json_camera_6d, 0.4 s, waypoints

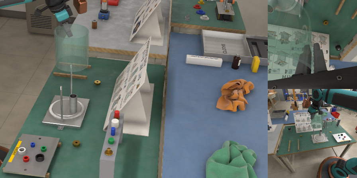R -273 -236 1707, 25 72 64, -38 -54 75, 7. Camera 1841, 7 -84 -54
{"arm": {"position": [-0.273, -0.236, 1.707], "rotation": [-0.889, 0.436, -0.140, -0.382, -0.537, 0.752], "gripper": 0.007}}

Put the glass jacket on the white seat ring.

{"arm": {"position": [-0.294, -0.147, 1.709], "rotation": [-0.899, 0.419, -0.125, -0.353, -0.528, 0.773], "gripper": 0.000}}
